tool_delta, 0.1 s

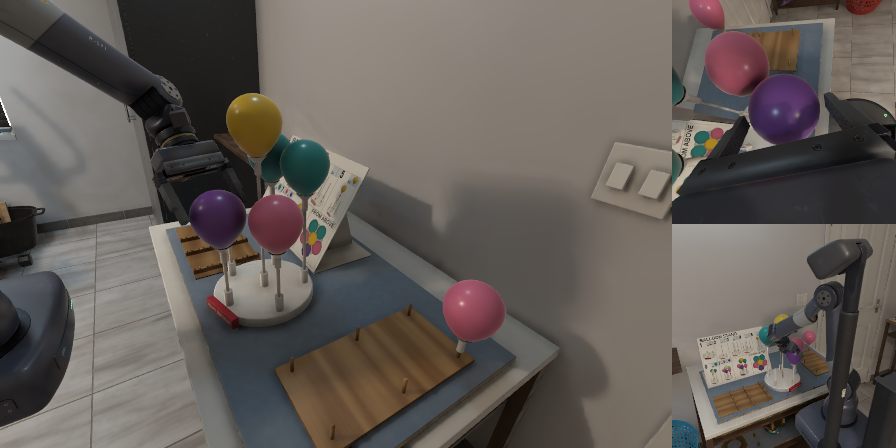R -212 246 540, 51 76 -39, -60 0 -80, 110. Base. Camera 1340, 2 45 90, 100 -5 0

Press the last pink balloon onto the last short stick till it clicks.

R503502466502500501500 B500500500
